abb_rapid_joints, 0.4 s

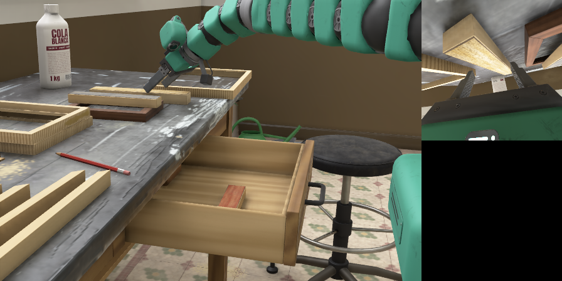R joints -64 30 13 0 34 18 -50, 585 737 189, 16 72 -68, -98 22 0, 79. Torso joints 223. Camera -686 281 432, 93 23 -28, 24 -97 2
MoveAbsJ [-64.3,29.7,12.5,0.4,33.9,18.1,-49.9], vmax, fine, tool0;
g_MoveTo 79.2;
Set_torso [223.2];

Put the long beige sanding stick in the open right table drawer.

MoveAbsJ [-63.6,30.8,12.0,-0.1,36.0,17.6,-50.7], vmax, fine, tool0;
